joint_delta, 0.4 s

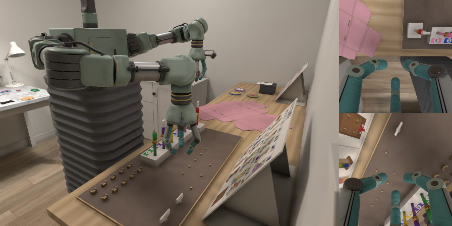R joints 88 27 -94 86 -123 101 27, 557 -128 937, 2 1 -100, -100 -2 -2, 35, tips 0 -26 147, 22 12 146, -22 13 147. L joints 116 72 -104 126 -115 115 -44, 364 349 1058, 0 0 -100, 50 -86 0, 35, tips 0 26 147, 22 -13 146, -22 -13 146. Torso joints 388. Base. Camera 846 -640 1274, -51 78 -35, 84 54 0

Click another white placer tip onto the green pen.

R457534484372517440367501t500499500i499500500m500501499 L500500500500500500499499t500500500i500500500m500501500
